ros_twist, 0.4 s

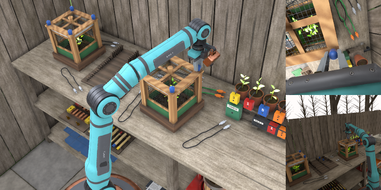R 694 -181 1141, 0 0 -100, 100 -8 0, 24. Base. Camera -481 -971 2298, 51 52 -69, 66 -75 -9

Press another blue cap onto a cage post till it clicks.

twist: {linear: {x: -0.001, y: -0.001, z: -0.033}, angular: {x: 0.00, y: 0.00, z: 0.00}}
gripper: {position: 0.009}
cmd_vel: {linear: {x: 0.000, y: 0.000}, angular: {z: 0.000}}
